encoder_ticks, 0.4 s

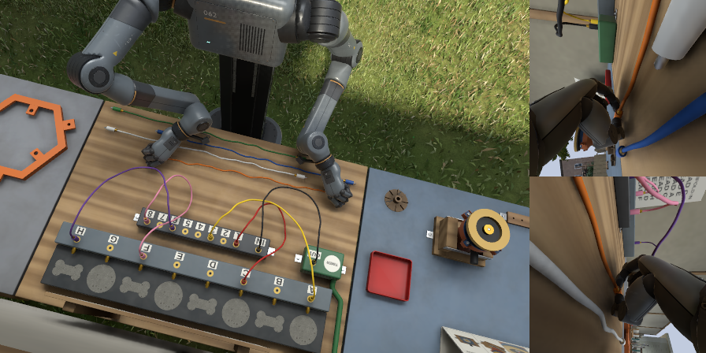R joints 75 37 -131 122 30 -114 121, 395 -221 6, 5 -75 -66, 97 -11 21, 0, tips 16 34 106, 25 58 108, 6 44 69, -13 40 61. L joints -32 27 -13 113 -51 -60 39, 371 452 7, -2 75 -66, -97 -18 -18, 0, tips 16 -34 107, 25 -58 109, 6 -44 69, -13 -41 61. Torso joints 722. Base. Camera 877 175 1236, -38 0 -92, -22 97 9
2898,2469,555,3440,2385,753,3425,0,16,34,106,25,58,108,6,44,69,-13,40,61,1686,2357,1900,3334,1469,1361,2496,0,16,-34,107,25,-58,109,6,-44,69,-13,-41,61,722,0,0,2048

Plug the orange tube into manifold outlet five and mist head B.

2945,2487,565,3496,2417,741,3421,0,19,44,102,24,46,101,6,44,65,-13,41,58,1689,2362,1905,3389,1504,1325,2445,0,19,-44,102,24,-45,102,6,-44,65,-13,-42,57,722,0,0,2048
